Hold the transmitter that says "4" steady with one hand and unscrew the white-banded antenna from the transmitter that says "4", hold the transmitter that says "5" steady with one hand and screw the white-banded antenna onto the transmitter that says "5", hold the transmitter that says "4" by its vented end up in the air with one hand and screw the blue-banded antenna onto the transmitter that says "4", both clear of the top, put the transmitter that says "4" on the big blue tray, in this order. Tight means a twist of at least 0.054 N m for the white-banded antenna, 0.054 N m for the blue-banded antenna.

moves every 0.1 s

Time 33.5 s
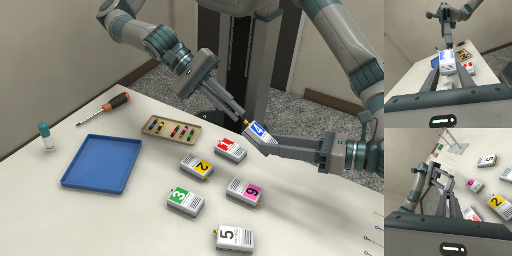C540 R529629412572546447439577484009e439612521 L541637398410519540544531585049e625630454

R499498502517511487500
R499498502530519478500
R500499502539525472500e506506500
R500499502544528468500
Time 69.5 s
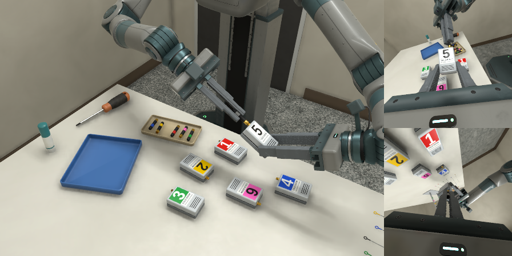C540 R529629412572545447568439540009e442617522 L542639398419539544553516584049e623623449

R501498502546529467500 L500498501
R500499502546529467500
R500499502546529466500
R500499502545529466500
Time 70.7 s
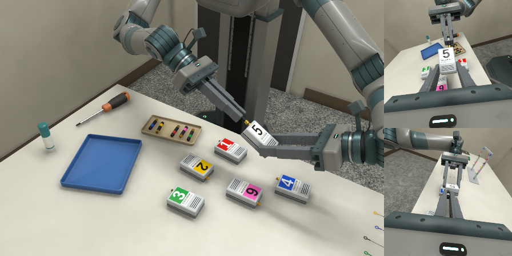C540 R529629412571546447448483416009e449625523 L542638398419538544553516584049e623623449

hold
hold
hold
hold
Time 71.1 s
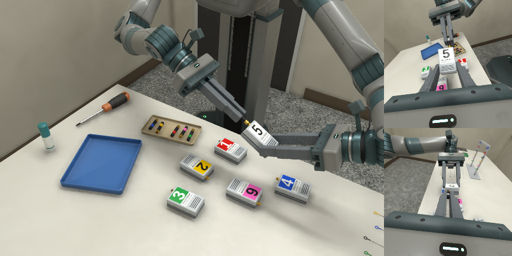C540 R529629412571546447441497419009e450625523 L542638398419538544553516584049e623623449

R500498502492495506510
R500498502483489512500
R500499502470481521500
R500499502462476528500
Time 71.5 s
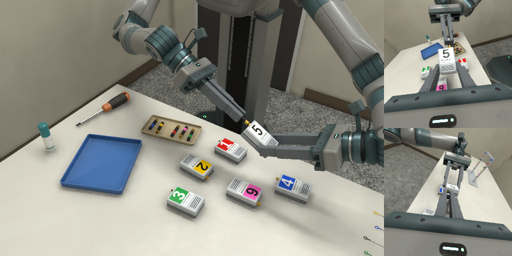C540 R529629412572545447458467415018e449624523 L542639398419538544552515584049e623623449

R500498502456472532500
R499498501455471533500
R499499501454471533500
R500499501454471534500
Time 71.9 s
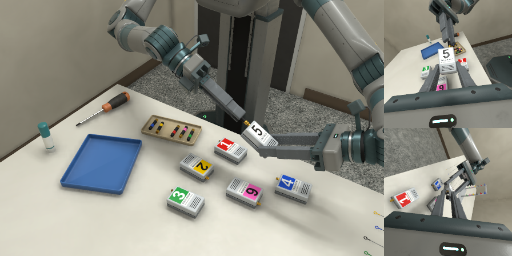C540 R529629412572545447509419443019e446621522 L542639398419538544552515584049e624623449

R500499502454471534500
R500498502454471534500
R499498502454471533500
R500499502454471533500
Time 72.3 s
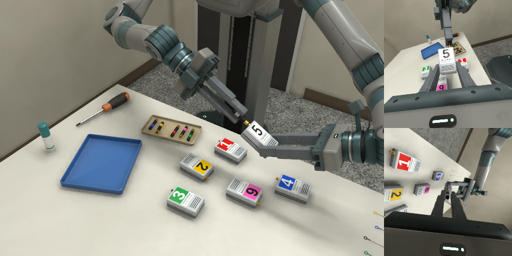C540 R529629412571546447556417505019e443618522 L542639398419538544552515584049e624623449

R500499502454471533500
R500499502454471533500
R500498502454471534500
R500498502454471534500
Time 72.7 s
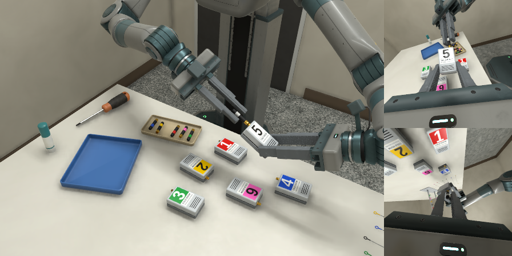C540 R529629412571545447569466563019e441616522 L542639398419538544552515584049e624623449

R500499502454471534500
R500499501454471533500
R500498501454471533500
R500498502454471534500
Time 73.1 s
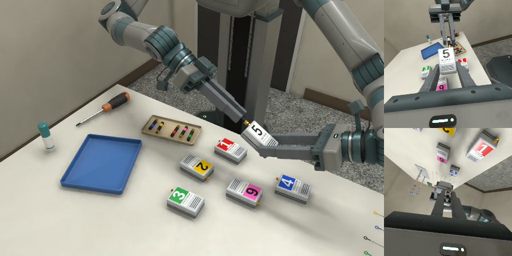C540 R529629412572545447541534584019e440614522 L542639398419538544552515584049e624623449

R500499502454471534500
R500499502454471534500
R499499501455471533500
R499499502455471534500
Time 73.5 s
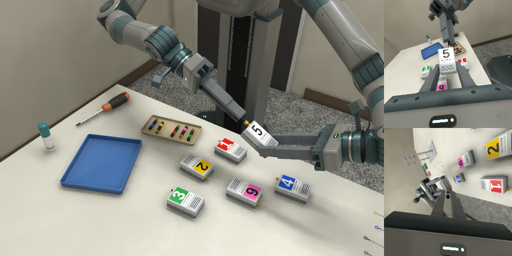C540 R529629412572545447495579561019e439612521 L542639398419538544552515584049e624623449

R500499502454471534500
R500498502455472533500
R500498502462476528500
R500498502471482521500
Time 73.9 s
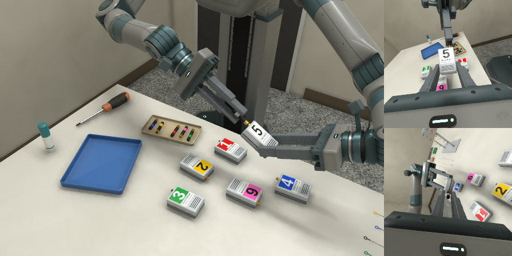C540 R529629412571546447446584499019e439611521 L542639398419538544552515584049e624623449

R500499502483489513500
hold
hold
hold
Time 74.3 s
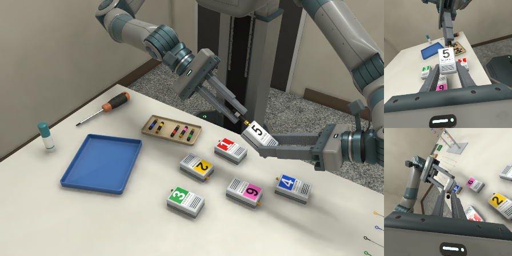C540 R529629412571546447440579487019e438611521 L542639398419538544552515584049e624623449

R500498501500500500482
hold
hold
R500499502
R500499502501501499500
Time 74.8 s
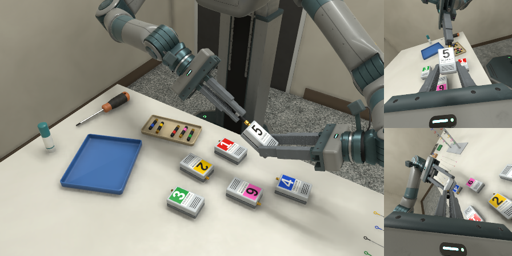C540 R529629412571546447440579487009e439611521 L542638398418538544552515584049e624623449

R500499502508505494500
R500499502516511487500
R500498502528518479500e506506500
R500498502538524472500
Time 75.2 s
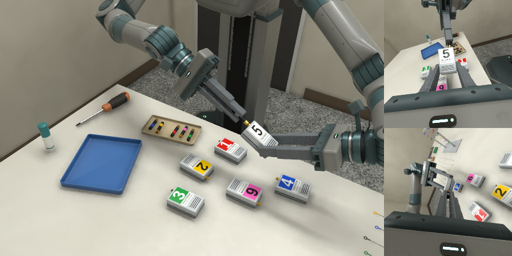C540 R529629412571545447451587508009e439612521 L542639398419538544552515584049e624623449

R500498501543527468500
R500499501545529467500
R500499502545529466500
R500499502546529466500
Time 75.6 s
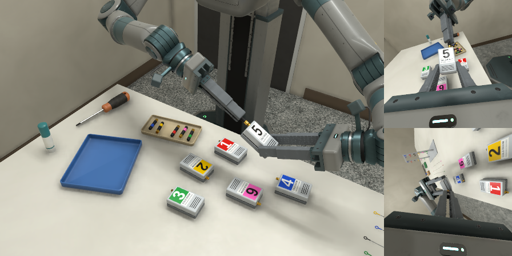C540 R529629412572546447499577564009e440613521 L542639398419538544552515584049e624623449

R500499502546529466500
R500498502546529466500
R501499502545529467500
R500499502545529467500
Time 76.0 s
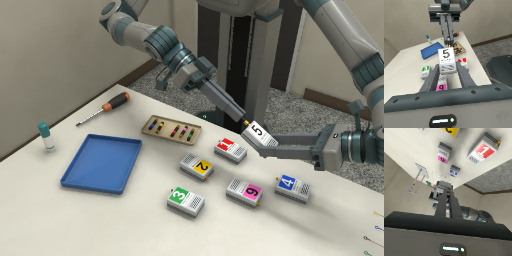C540 R529629412572545447549521584009e441614522 L542639398419539544552515584049e624623449

R500499502545529466500 L500498501500500501500
R500499502546529466500
R500499502546529466500
R501498502546529466500
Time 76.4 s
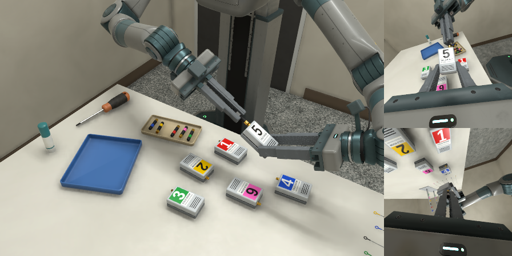C540 R529629412571545447570454554009e442616522 L542639398419538544553516583049e623623449

R501499502546529466500
R500498502545529466500
R500498502545528466500
R500499502545528466500e510509499
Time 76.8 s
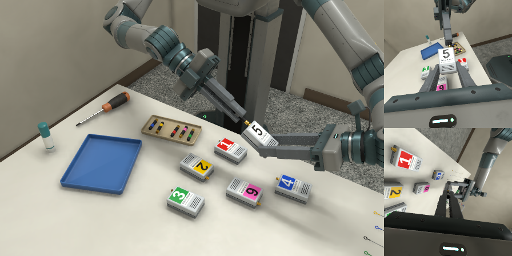C540 R529629412571545446549413492009e443618522 L542639398419538544553516583049e623623449

R500499502546529466500
R501499502546529466500
R500498502546529466500
R500498502545529466500
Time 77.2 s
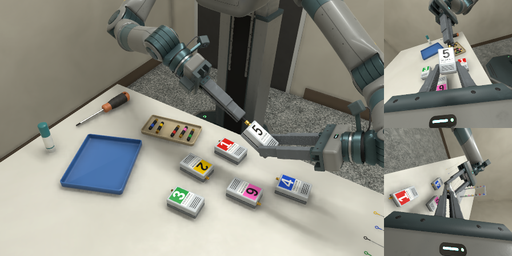C540 R529629412571546447505421440009e446621522 L542639398419538544553516583049e623623449

R500498502545529466500
R500498502544528467500
R500498502538523472500
R500499502529518478500
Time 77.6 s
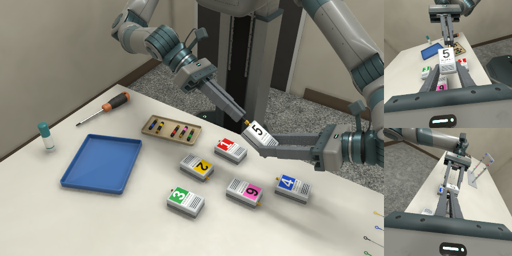C540 R529629412571546447455471416009e448623523 L542638398419538544553516583049e623623449

R500499502517511487500
R500498502
hold
hold
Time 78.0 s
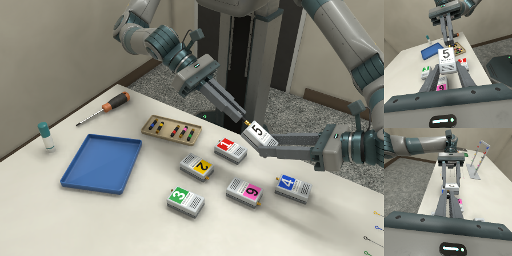C540 R529629412571546447441497419009e449624523 L542638398419538544553516584049e623623449

hold
R500498502492495506510
R500498502483489512500
R500498502470481521500
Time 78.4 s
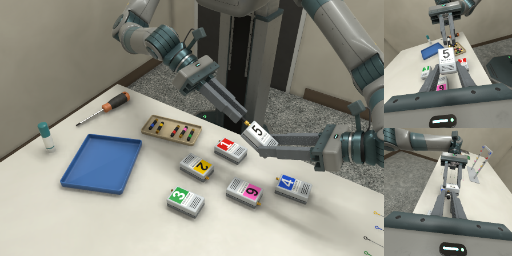C540 R529629412571546447449481416019e449624523 L542639398419538544552516584049e623623449

R499499501461476528500
R500499501456472532500 L500498502
R500499502455471533500
R500499502454471534500
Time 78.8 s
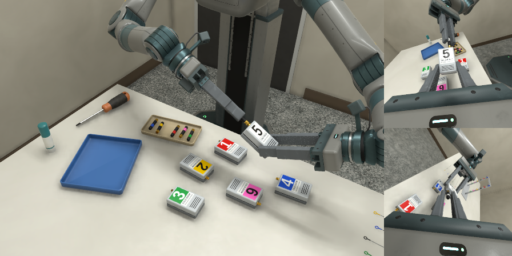C540 R529629412572545447496427432019e446621522 L542639398419538544552516584049e623623449

R500499502454471534500
R500498502454471533500
R500498502454471533500
R499499502454471533500
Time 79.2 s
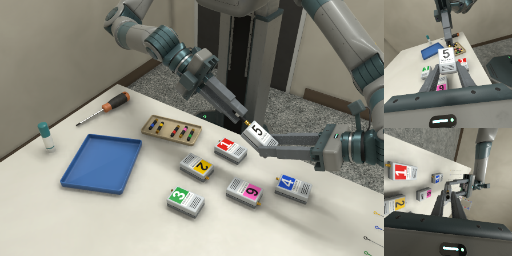C540 R529629412572545447547412488019e443618522 L542639398419538544552516584049e623623449

R500499502454471534500
R500498502454471534500
R500498501454471533500
R500498501454471533500
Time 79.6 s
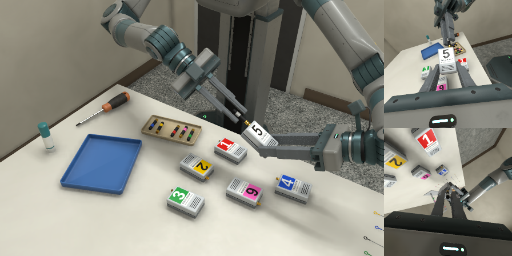C540 R529629412572545447570450551019e442616522 L542639398419538544552516584049e623623449

R500499502454471533500
R500499502454471534500
R500498502454471534500
R500498502454471534500
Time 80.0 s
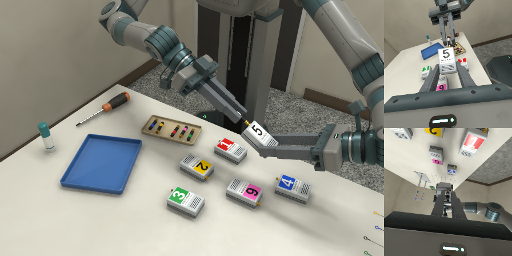C540 R529629412571545447551518584019e440614522 L542639398419538544552516584049e623623449

R500499502454471533500
R500499502454471533500
R500499501454471533500
R500499501454471534500
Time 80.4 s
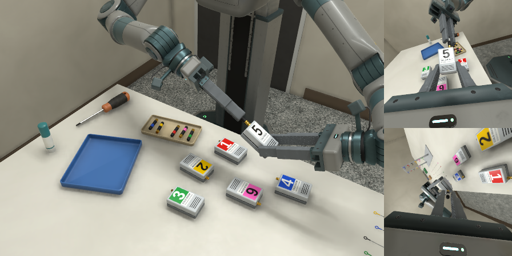C540 R529629412572545447502575566019e440613521 L542639398419538544552516584049e623623449

R500499502455471534500
R500499502454471534500
R499498502456472533500
R499498502462476528500
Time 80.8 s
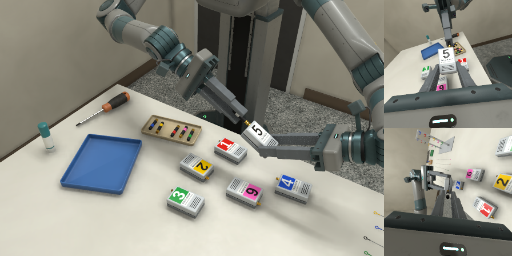C540 R529629412572546447457589518019e439611521 L542639398419538544552516584049e623623449

R500498502471482521500
R500499502483489512500
R500499502492495506500
hold
